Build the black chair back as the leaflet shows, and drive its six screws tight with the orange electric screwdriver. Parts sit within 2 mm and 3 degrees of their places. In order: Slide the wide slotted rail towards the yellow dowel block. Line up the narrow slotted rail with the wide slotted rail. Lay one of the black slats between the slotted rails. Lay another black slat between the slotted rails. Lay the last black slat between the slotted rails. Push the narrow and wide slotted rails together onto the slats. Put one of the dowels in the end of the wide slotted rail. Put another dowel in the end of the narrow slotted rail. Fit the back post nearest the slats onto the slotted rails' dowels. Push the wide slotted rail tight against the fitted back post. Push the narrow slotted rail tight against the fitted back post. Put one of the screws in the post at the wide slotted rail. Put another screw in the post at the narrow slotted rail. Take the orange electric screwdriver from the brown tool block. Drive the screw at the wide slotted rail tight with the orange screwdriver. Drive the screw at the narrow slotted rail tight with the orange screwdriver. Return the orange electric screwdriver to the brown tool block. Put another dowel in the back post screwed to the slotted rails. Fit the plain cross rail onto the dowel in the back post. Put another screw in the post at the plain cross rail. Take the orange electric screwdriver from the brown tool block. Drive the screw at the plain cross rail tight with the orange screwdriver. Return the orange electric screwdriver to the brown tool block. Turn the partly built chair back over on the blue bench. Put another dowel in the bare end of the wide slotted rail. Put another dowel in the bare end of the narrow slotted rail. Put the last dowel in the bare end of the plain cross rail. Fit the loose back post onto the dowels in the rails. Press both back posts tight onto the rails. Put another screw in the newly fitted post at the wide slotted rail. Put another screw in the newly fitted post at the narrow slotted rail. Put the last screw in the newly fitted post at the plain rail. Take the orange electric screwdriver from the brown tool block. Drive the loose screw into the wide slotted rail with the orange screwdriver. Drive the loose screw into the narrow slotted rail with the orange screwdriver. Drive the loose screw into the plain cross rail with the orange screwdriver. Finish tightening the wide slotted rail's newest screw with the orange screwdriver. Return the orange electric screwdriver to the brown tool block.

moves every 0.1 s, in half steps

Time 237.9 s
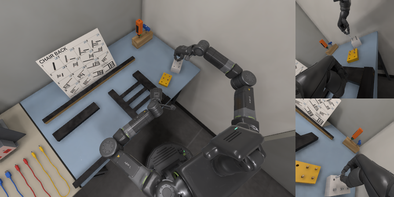C565 R570696424495600508428491569000t515537624i517554625m506545563r490542556l478541551e653661359 L537716361512594532494533406000t521456580i517453624m506457575r490460566l477461560e471690269

R487506434530492520500
R486510432532490522500
R486512432532490522500
R487510434530492522500
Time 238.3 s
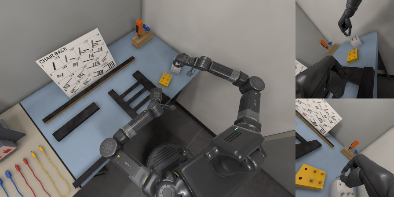C565 R567698412480593530428465559000t515537624i517554625m506545563r490543556l478541551e667667353 L537717361512594532494533406000t521456580i517453624m506457575r490460566l477461560e471690269

R487510434532492522500
R487512434532492520500
R487514434532492520500
R488514436532492522500
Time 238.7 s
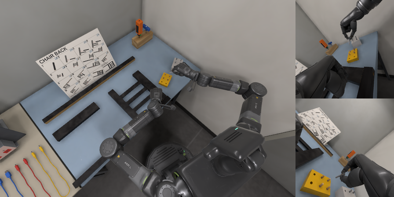C565 R563700399464580549432442544000t515537624i517554625m506545563r490543556l478541551e674675348 L537716361512594532494533406000t521456580i517453624m506457575r490460566l477461560e471690269

R489516435530492522500t502508498
R493516434531492524500e517556472
R496520431531494524500e515558468
R500522429529494525500e512562465
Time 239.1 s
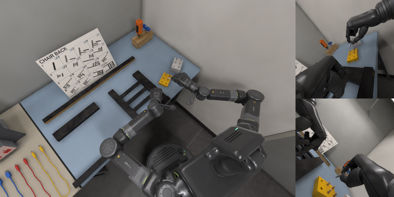C565 R561703386449560562441423525000t515537624i517554625m506545563r490543556l478541551e678687342 L537716361512594532494533406000t521456580i517453624m506457575r490460566l477461560e471690269

R504528423526496528500e512566461
R511532420525498531500e511566457
R519534417522498534500e510560455
R527542412520498535500e508556454
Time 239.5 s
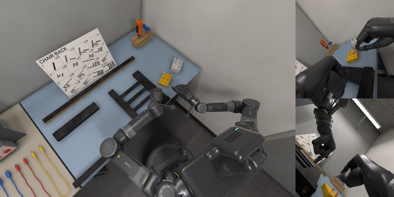C565 R563709370437536569459409509000t516537624i517554625m506545563r490543556l478541551e681700333 L537717361512594532494533406000t521456580i517453624m506457575r490460566l477461560e471690269

R532546408517498536500e504552455
R536548406515500537500e498552458
R535548411512500536500
R531546421511500532500
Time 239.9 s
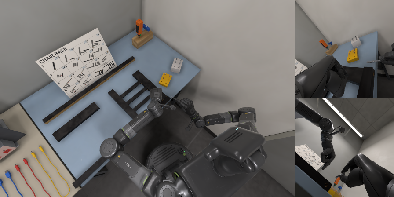C565 R569716352431513571481402500000t516537624i517554625m506545563r490543556l478541551e681710324 L537716361512594532494533406000t521456580i517453624m506457575r490460566l477461560e471690269

R516544448507500523500
R500544478505500513500
R490542502
R488534509
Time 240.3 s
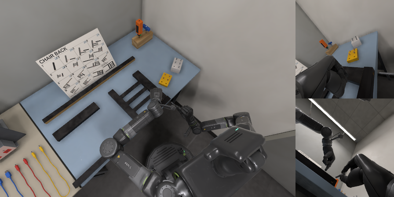C565 R571726344429500571495400495000t516537624i517554625m506545563r490543556l478541551e677718320 L537716361511594532494533406000t521456580i517453624m506457575r490460566l477461560e471690269

R494518507
hold
R499500498
hold
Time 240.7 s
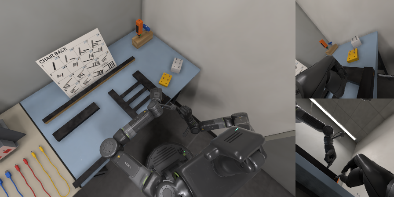C565 R570729345429500571495400495000t516537624i517554625m506545563r490543556l478541551e675719320 L537716361512594532494533406000t521456580i517453624m506457575r490460566l477461560e471690269

L499502498
R496498501501502502500 L499516498
R491496504503504503500 L499532496
R489496504503504503500 L499532496
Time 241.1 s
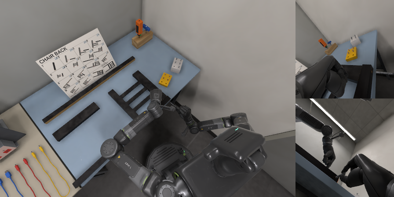C565 R569729346431498572496400493000t516537624i517554625m506545563r490543556l478541551e674720319 L537721361512594532494532406000t521456580i517453624m506457575r490460566l477461560e471692269

R491496504503504503500t502508497i500493498 L499526496
L499520498
L501518497
L500518496
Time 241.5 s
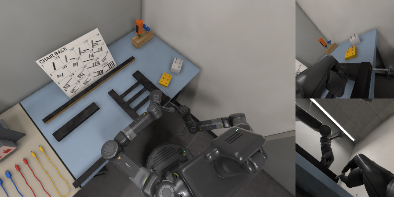C565 R568728346432496573497400492000t516538624i516554626m506545563r490543556l478541551e672721319 L537723361512594533494534406000t521456580i517453624m506457575r490460566l477461560e472695268

hold
Li500498501
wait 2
Li500499500
R499500503
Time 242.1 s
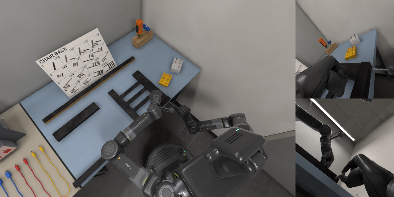C565 R568728346432496573497400492000t516538624i516554626m506545563r490543556l478541551e672721319 L537723360512594533494534406000t521456580i517452625m506457575r490460566l477461560e472695267

R500500504t501507498i502491497 Li500501500
Li499500500
Li500502500
Li500501500
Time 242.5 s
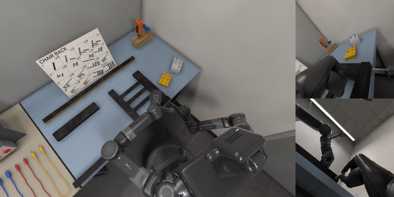C565 R568728346432496573497400492000t516537624i517554626m506545563r490543556l478541551e672721319 L537723360512594533494534406000t521456580i517452625m506457575r490460566l477461560e472695267

Li499500500
Li500499500
R501498502501500502500
R501500502504500505500
R500500500504498505500 Li500498501
R497500499503498503500
